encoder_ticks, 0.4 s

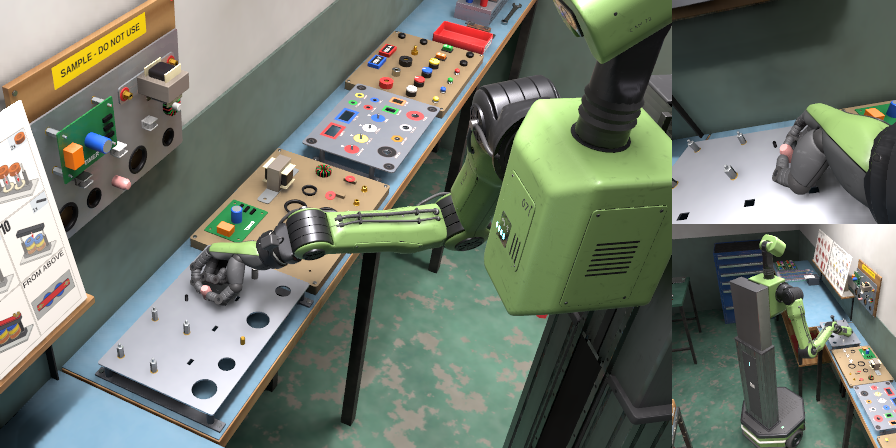R joints -11 25 113 -53 88, 500 -288 25, 56 37 -74, 55 -84 0, 5, tips 18 32 106, 18 60 109, 7 45 63, -10 43 56. Torso joints 721. Base. Camera 550 707 1011, -20 -75 -63, -98 20 8
1928,2336,3337,1450,3045,5,18,32,106,18,60,109,7,45,63,-10,43,56,721,0,0,2048

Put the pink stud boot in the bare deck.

1919,2340,3334,1461,3052,1,18,34,104,19,56,106,7,45,65,-10,42,57,721,0,0,2048
